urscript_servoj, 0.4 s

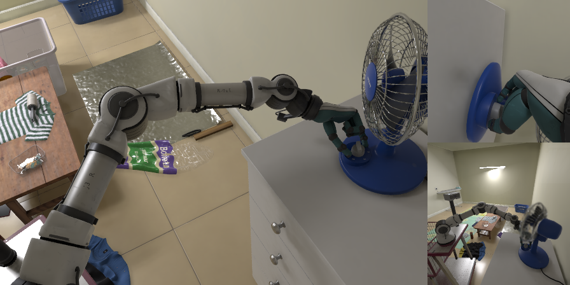R joints -31 70 -70 72 5 30 -2, 1033 -296 998, -21 -83 -51, 97 -24 -1, 24, tips 15 19 124, 16 74 126, 6 44 66, -10 42 58. Camera 395 -541 1751, 41 52 -75, 72 -69 -9
servoj([-0.5461, 1.2167, -1.2293, 1.2509, 0.0794, 0.5236, -0.0358])
rq_move(190)
set_thumb([0.015, 0.019, 0.124])
set_index([0.016, 0.074, 0.126])
set_middle([0.006, 0.044, 0.066])
set_ring([-0.010, 0.042, 0.058])

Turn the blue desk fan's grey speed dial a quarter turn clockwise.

servoj([-0.5456, 1.2132, -1.2296, 1.2537, 0.0778, 0.5218, -0.0383])
rq_move(188)
set_thumb([0.015, 0.018, 0.124])
set_index([0.015, 0.075, 0.126])
set_middle([0.006, 0.043, 0.074])
set_ring([-0.010, 0.040, 0.065])
